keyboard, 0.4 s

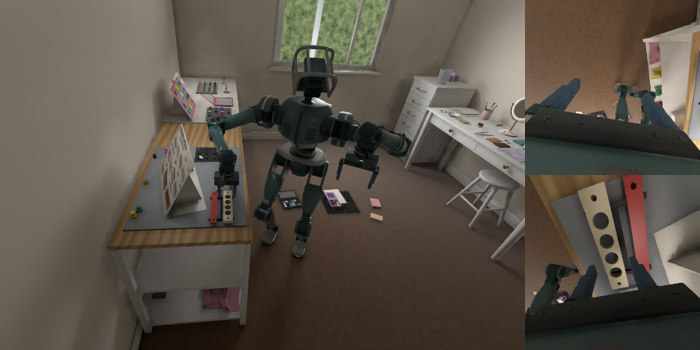R -111 816 956, 0 100 0, -100 0 -8, 58. L 396 588 809, 0 100 0, -92 0 40, 110. Base. Camera 906, 4 59 81, 100 -7 0

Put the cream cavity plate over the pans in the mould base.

R> d5 s13 q1
